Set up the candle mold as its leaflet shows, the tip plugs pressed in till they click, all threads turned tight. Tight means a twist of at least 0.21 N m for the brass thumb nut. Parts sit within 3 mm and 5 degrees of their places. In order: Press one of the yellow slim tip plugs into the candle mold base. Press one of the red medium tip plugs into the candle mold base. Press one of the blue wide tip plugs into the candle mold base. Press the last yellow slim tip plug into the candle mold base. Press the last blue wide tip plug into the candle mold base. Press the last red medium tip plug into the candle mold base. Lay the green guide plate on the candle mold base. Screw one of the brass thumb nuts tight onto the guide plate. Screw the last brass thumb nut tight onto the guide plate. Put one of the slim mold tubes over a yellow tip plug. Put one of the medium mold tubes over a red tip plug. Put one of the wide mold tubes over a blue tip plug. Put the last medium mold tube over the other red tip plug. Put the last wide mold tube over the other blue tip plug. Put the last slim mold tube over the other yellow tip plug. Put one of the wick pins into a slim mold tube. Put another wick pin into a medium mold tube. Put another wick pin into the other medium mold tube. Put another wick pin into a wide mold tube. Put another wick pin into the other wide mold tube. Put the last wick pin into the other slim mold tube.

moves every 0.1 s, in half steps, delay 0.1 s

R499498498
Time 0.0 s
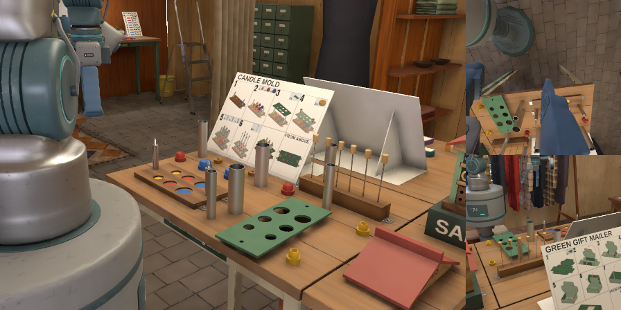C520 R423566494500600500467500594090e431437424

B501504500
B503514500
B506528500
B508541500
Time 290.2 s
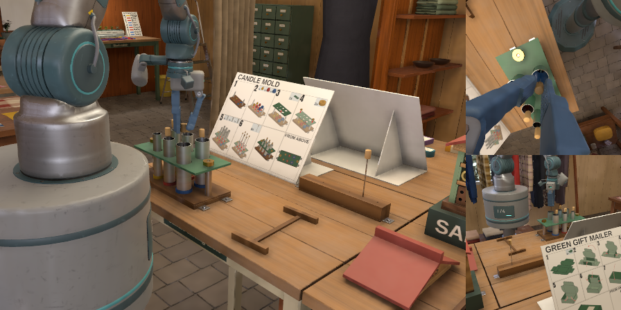C520 R468589534500600498400500493014e449445485

R499510498
R497504497499500498500
R497502497
R499500498
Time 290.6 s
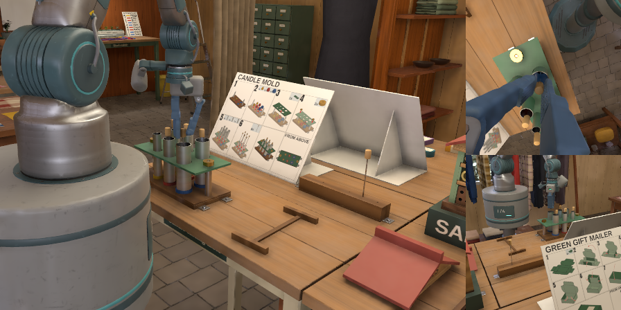C520 R467591534501600498400501493014e449446487

R504498498
R501498497
R497498497
hold
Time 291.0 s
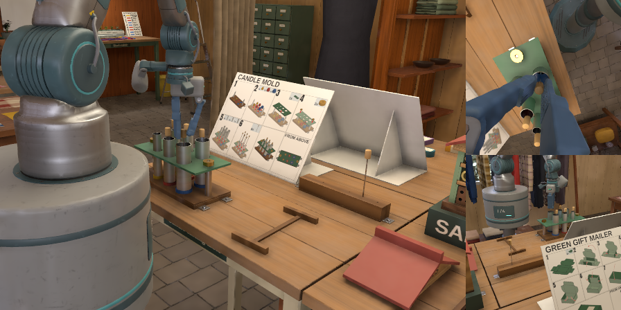C520 R468591534501600498400500493014e449446487

hold
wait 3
R501498497
hold
hold
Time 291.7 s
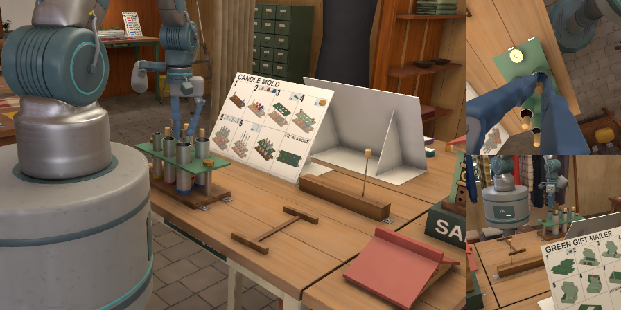C520 R468591534501600498400500493014e449446487

R498496496
hold
R498498496
R497504497
R495510498
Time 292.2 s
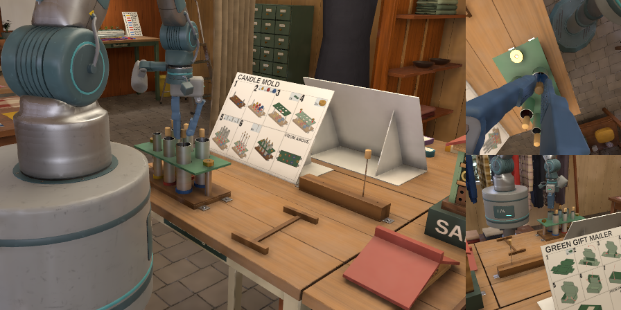C520 R468591534501600498400500493014e449447487

R495510498
R495508498
R497506497
R497506497
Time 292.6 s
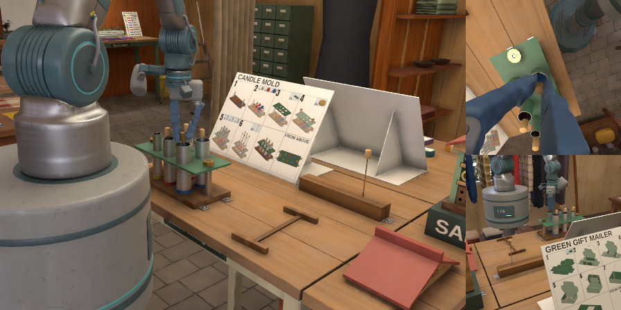C520 R467594534501600498400501493014e450448489

R498502496
hold
hold
R499498498
hold
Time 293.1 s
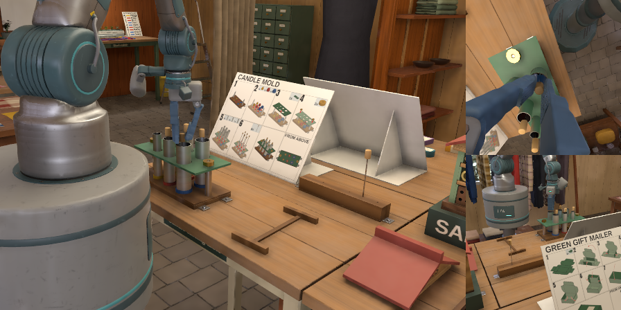C520 R467594534501600498400501493014e450448489

hold
hold
R498498496500500500512
hold
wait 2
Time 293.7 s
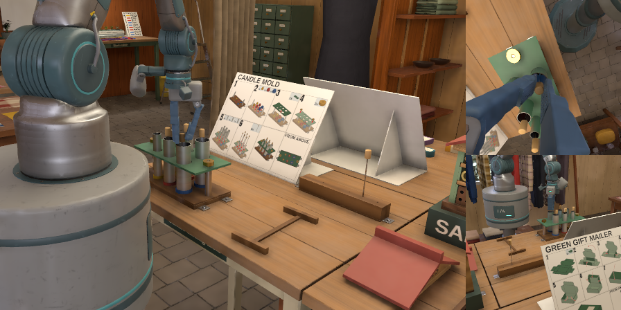C520 R467594534501600498400501493026e450448489

hold
R497496497
R495496498
R495486498503500501500
R497472497505500502500
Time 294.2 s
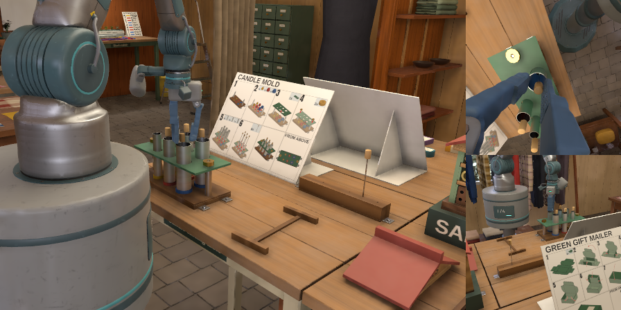C520 R466594534501600498400500493026e449447488

R500454496
R505440496
R524438494
R548442491
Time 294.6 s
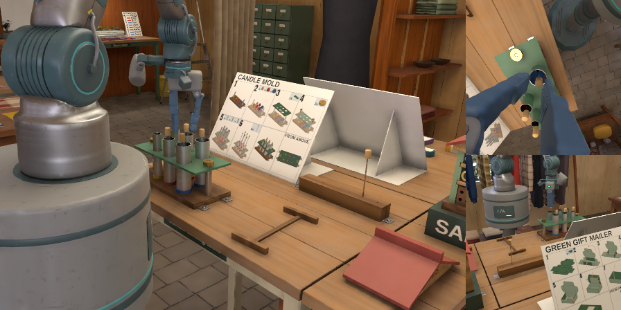C520 R468582533500600500400500493026e448442480

R575454488
R593464485
R603474483
R605480482
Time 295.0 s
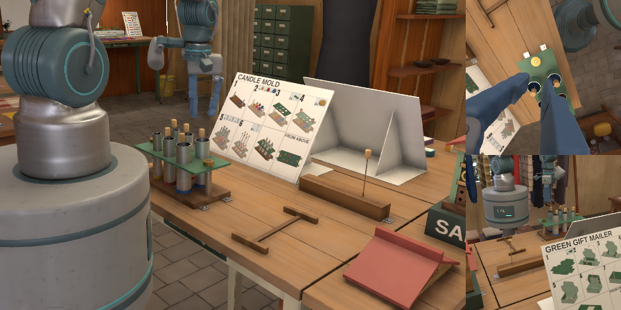C520 R484575531499600500400499493026e454441474

R605486482
R605490482
R608492483
R608496483
